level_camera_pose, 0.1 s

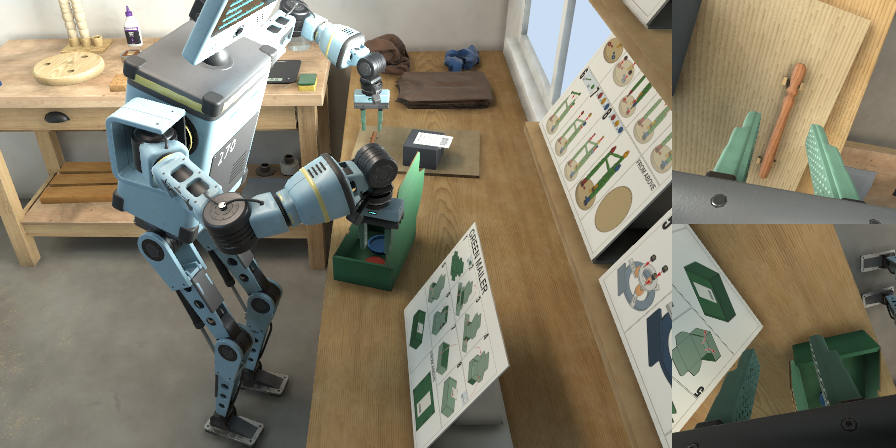R 52 900 1175, 0 100 5, -94 -2 35, 44. L 76 1030 1982, 0 100 -3, -100 0 9, 40. Base. Camera 1938, -2 58 81, 100 4 0
R513725544500600505406498535044 L519758746500600497400500509040 B500500500

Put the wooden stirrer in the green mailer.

L520758755499600499402499518040
